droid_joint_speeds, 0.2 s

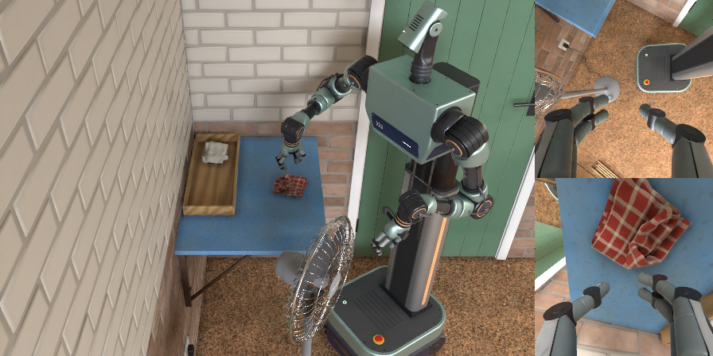R joints -26 49 127 32 -106 38, 258 -420 904, -16 -28 -95, 97 -23 -10, 38, tips 0 -28 145, 12 27 146, -12 27 146. L joints -26 2 144 18 -110 3, 274 180 942, 10 -26 -96, -99 7 -12, 42, tips 0 30 146, 12 -29 146, -12 -29 147. Torso joints 800. Base. Camera 1309 1116 2322, -41 -66 -63, -85 53 -1

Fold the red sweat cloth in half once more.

[-0.06, 0.11, 0.04, 0.13, 0.18, -1.06, 0.70, 0.000, 0.000, 0.000, 0.000, 0.000, 0.000, 0.000, 0.000, 0.000, 0.00, 0.00, 0.00, 0.00, 0.00, 0.00, 0.66, 0.000, 0.000, 0.000, 0.000, 0.000, 0.000, 0.000, 0.000, 0.000, 0.000, 0.000, 0.000, 0.00]
